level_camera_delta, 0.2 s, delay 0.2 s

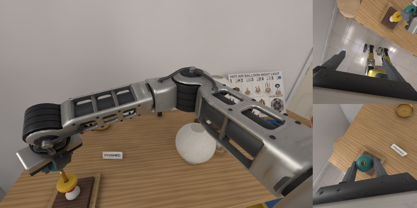R -280 328 260, -41 86 30, 60 0 80, 46. L -340 160 13, 0 100 0, 90 0 44, 110. Base. Camera 518, 0 48 88, 100 0 0

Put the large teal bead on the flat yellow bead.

R500514499500500500490 L500500500 B500500500
